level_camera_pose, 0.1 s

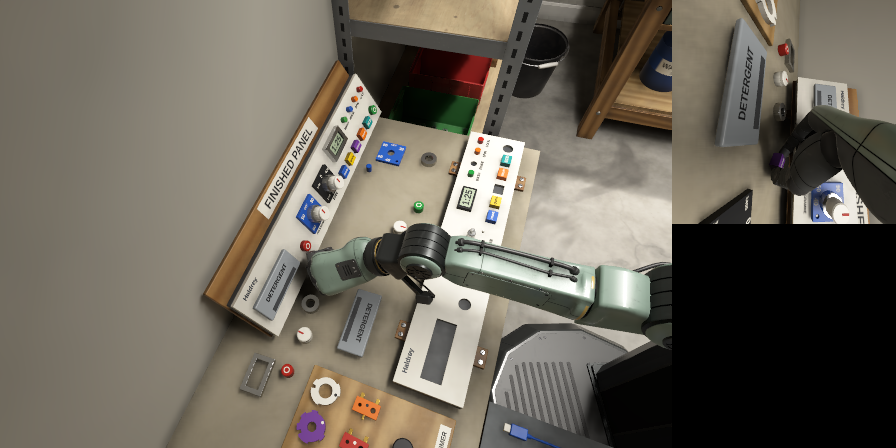R -95 774 369, -29 74 60, -90 0 -43, 8, tips 20 36 149, 21 75 150, 8 53 87, -13 48 78. Camera 1646, -9 85 51, 99 10 0
R476694342471574560410500457008t500500500i500500500m500500500r500500500

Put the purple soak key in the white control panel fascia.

R476693342471574560410500457000t501510498i502490498m500500496r500500497
